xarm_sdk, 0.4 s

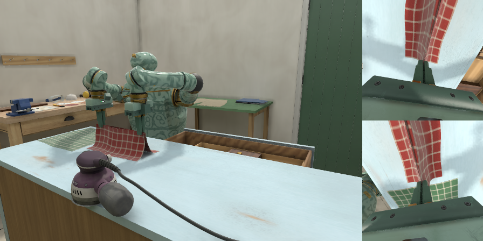R 603 46 234, -1 0 -100, 99 -14 -1, 2. L 640 283 234, 0 -1 -100, -99 16 0, 2. Base. Camera 1395 839 486, -87 -43 -22, -44 90 -2
right.set_servo_cartesian([603.2, 45.5, 234.0, -179.7, -0.2, 81.7])
right.set_gripper_position(19)
left.set_servo_cartesian([639.8, 283.5, 233.6, 179.9, -0.7, -99.0])
left.set_gripper_position(17)
base.move(0.0, 0.0, 0.0)

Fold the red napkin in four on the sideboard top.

right.set_servo_cartesian([587.2, 47.9, 279.8, -179.7, 0.3, 81.8])
right.set_gripper_position(28)
left.set_servo_cartesian([623.7, 286.7, 279.0, 179.8, -0.3, -99.0])
left.set_gripper_position(5)
base.move(0.1, -0.1, 0.0)
